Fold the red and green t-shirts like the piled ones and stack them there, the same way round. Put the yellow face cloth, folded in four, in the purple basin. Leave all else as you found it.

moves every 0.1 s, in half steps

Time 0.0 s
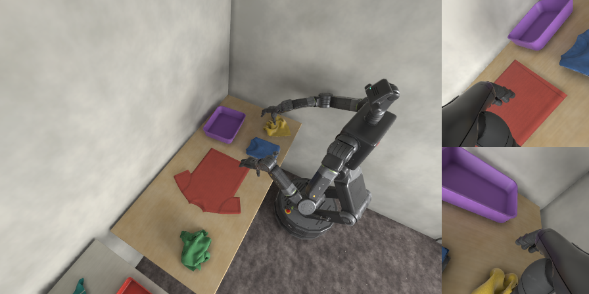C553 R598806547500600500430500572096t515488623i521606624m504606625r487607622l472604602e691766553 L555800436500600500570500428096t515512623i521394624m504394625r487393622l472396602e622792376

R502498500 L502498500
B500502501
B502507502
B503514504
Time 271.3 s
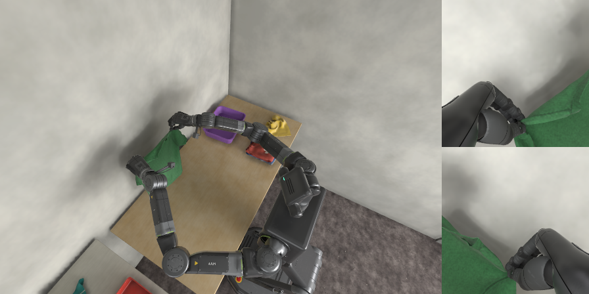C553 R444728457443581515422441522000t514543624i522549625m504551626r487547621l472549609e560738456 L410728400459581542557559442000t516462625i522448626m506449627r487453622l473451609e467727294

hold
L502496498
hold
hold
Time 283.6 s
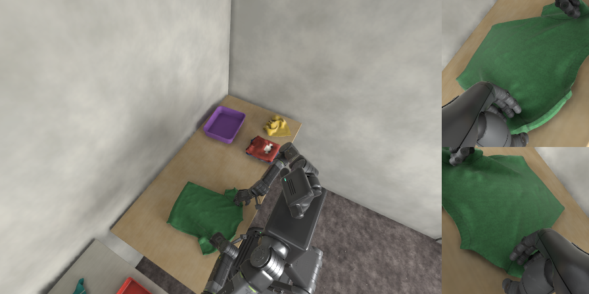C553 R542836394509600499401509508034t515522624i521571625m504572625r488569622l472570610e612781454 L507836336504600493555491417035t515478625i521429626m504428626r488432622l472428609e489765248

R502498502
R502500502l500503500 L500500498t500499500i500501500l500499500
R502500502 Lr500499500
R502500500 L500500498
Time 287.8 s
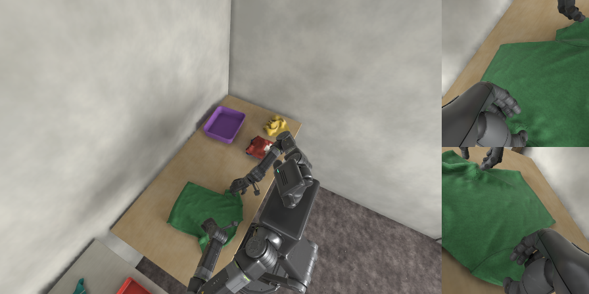C553 R536824406506600500401506489027t515527624i521568625m504570625r487571622l472573609e609771469 L495822353503600495547494412029t515473624i521431625m504429625r488429622l473427609e480759260

R492498516500474506500m500501500 L464488554504512502500i500499500
R492498514500476506500 L466488554504512502500
R494498514498478504500 L466490554504512502500e476494540
R494498512498478504500t500499500 L466494554504512502500e478494542
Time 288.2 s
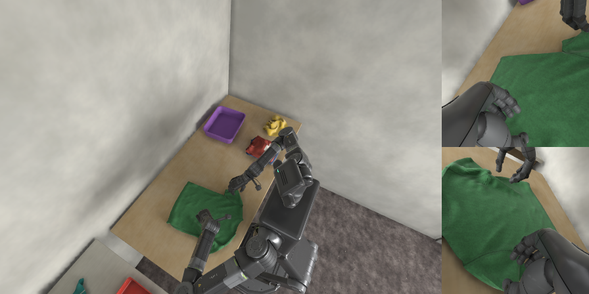C553 R534824410502600500404502471032t515524624i521570625m504571625r487571622l472573609e611765472 L488820365501600497539497408032t515477624i521430625m504429625r488429622l473427609e475758269

R494498512500478504500 L466496556504510502500e480498542
R494498512500480502500 L468496556504510502500
R496500512498480500500 L468498556504512500500
R496500510500482500500 L468500556502512500500
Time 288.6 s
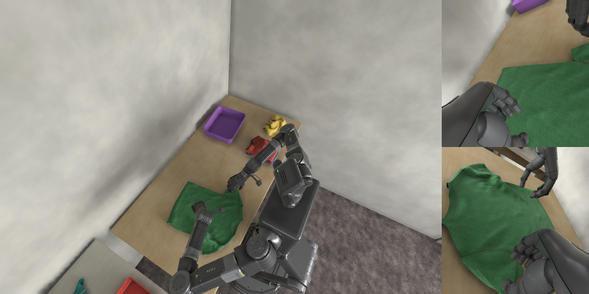C553 R533824412501600500410501456032t515523624i521570625m504571625r487571622l472573609e612760474 L481820377500600500531500405032t515477624i521430625m504429625r488429622l473427609e471758278

R496500508500482500500 L470500558500512500500
R496500508500484500500 L472500558500512500500
R496500508500486500500 L472502558502510502500
R498502508500486500500 L470502558502510502500
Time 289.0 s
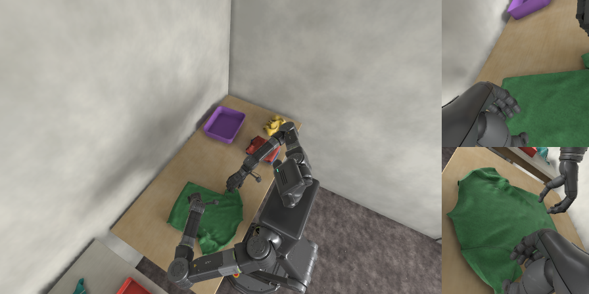C553 R532824414500600500416501446032t515523624i521570625m504571625r487571622l472573609e611758475 L475821390500600500523500403032t515477624i521430625m504429625r488429622l473427609e468758290

R498502508500486500500 L472502558500510500500
R498502508500488500500 L472502558500510500500e492490558
R498502506500488500500 L474502556502510500500e494490558
R498502506500486500500 L474502558502510500500
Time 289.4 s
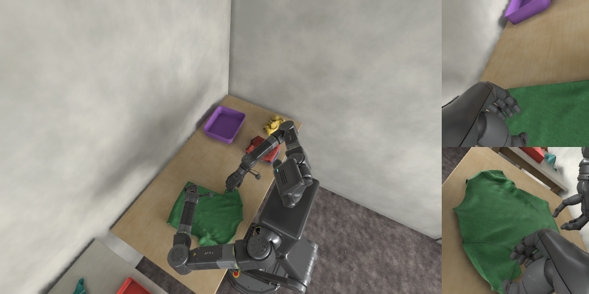C553 R531825416500600500422501438032t515523624i521570625m504571625r487571622l472573609e610756476 L469822403500600500515500401032t515477624i521430625m504429625r488429622l473427609e466756303

R498502506500484500500 L474504558500510502500
R498502506500484500500 L474504558500510502500
R498504506500484500500 L474504558502512500500
R498504504500482500500e488490504 L474504558502514500500
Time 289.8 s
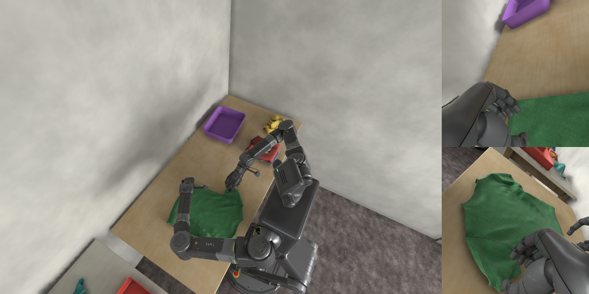C553 R531826418500600500430500429032t515523624i521570625m504571625r487571622l472573609e608755476 L463823416500600500507499400032t515477624i521430625m504429625r488429622l473427609e468756316

R500506504500480500500 L474508554502514500500
R500510504500480500500 L476516548500514502500
R502516502500482500500 L480526542500512502500
R502524502500490500500 L488538530502508502500
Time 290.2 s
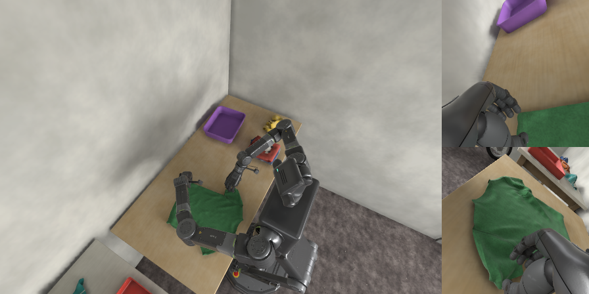C553 R530829419500600500441500420032t515523624i521570625m504571625r487571622l472573609e606755476 L458827428500600499497499400032t515477624i521430625m504429625r488429622l473427609e473760331

R502530500 L492548518
R502520498 L494532508
L498510502
R500498496
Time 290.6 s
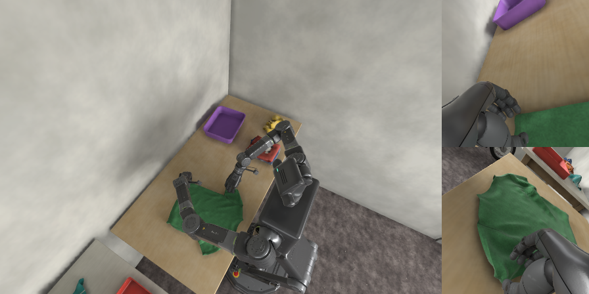C553 R531833420500600500442500419032t515523624i521570625m504571625r487571622l472573609e605757476 L457834431500600500495500400032t515477624i521430625m504429625r488429622l473427609e478764336

R500498496 L502498496500500500500
L500498496
hold
hold
hold
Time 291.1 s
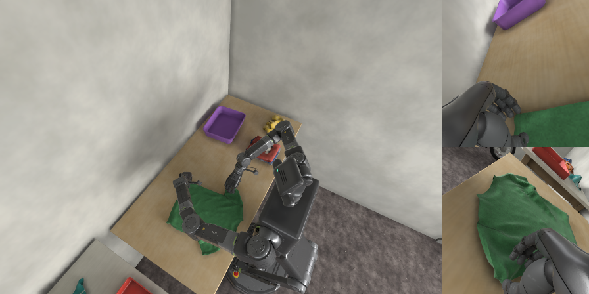C553 R531833419500600500442500419032t515523624i521570625m504571625r487571622l472573609e605757476 L457834430500600500495500400032t515477624i521430625m504429625r488429622l473427609e478764336

R500496496 L502496496
hold
hold
hold
R502504498 L502502498
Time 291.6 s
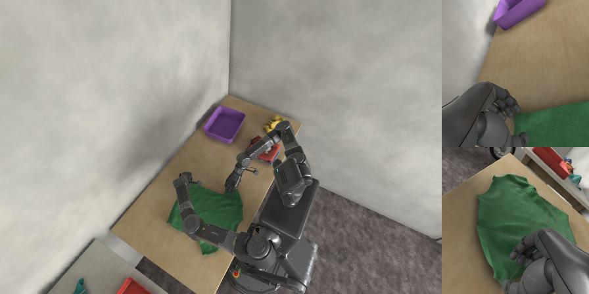C553 R531833419500600500442500419032t515523624i521570625m504571625r487571622l472573609e605757476 L457834430500600500495500400032t515477624i521430625m504429625r488429622l473427609e478764336

R502516498 L502512502
R502524498 L502522504
R502526498 L504524504
R502522498 L504518502
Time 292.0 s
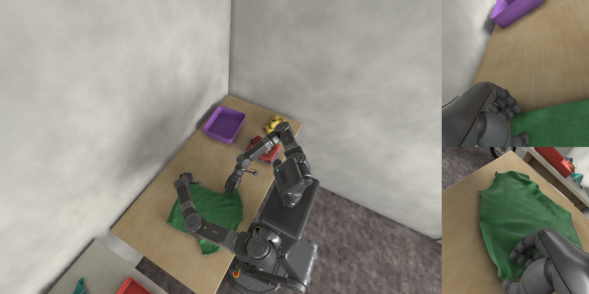C553 R531838419501600500442500419032t515523624i521570625m504571625r487571622l472573609e604759475 L457838431500600500495500400032t515477624i521430625m504429625r488429622l473427609e480766338

R500512498 L502510500
R500506498 L500504498
L500504498
L500504498t500499500
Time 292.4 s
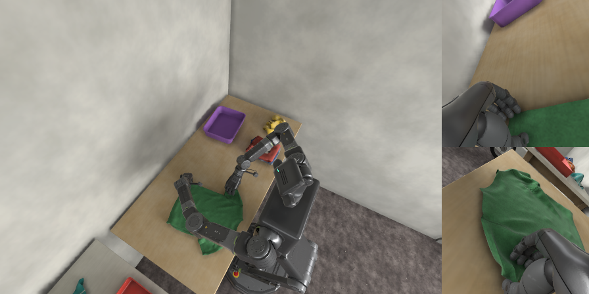C553 R531839419500600500442500419032t515523624i521569625m504570625r487571622l472573609e604760475 L457839432500600500495500400033t515477624i521430625m504430625r488429622l473427609e481767339

Rm500501501 Lm500500501
hold
hold
Ri500502501m500501501 Lm501499501
Lt500498500
Rm500502501
Rm500502501 Lm500498501
hold
Ri500503500
Lm500497501
Rm500502501
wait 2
Rt500503501i500498501m500498501r500496500l500497500 Lt500496500i500503500m500502500r500503500l500503500
Rt500504500i500496500m500496500r500494500l500495500 Lt500495500i500505500m500505500r500505500l500505500
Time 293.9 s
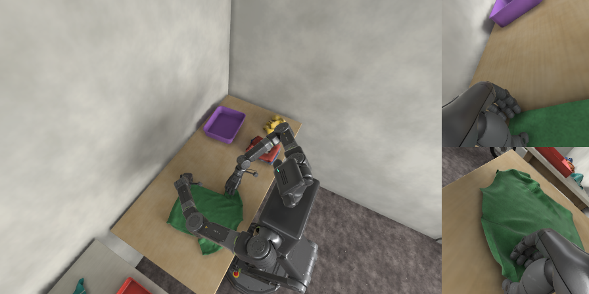C553 R531839419500600500442500419032t515523624i521570625m504570625r487570622l472573609e604760475 L457839432500600500496500400031t515476624i521430625m504430625r488430622l472428609e481767339

Rt500505500i500495500m500495500l500495500
Rt500506500i500494500m500495500r500494500l500495500 Lt500495500i500505500m500505500r500505500l500505500
R502502500i500495500m500495500r500494500l500494500 Lt500495500i500505500m500504500r500505500l500505500
Rt500504500i500495500m500495500r500494500l500494500 Lt500495500i500505500m500504500r500505500l500505500
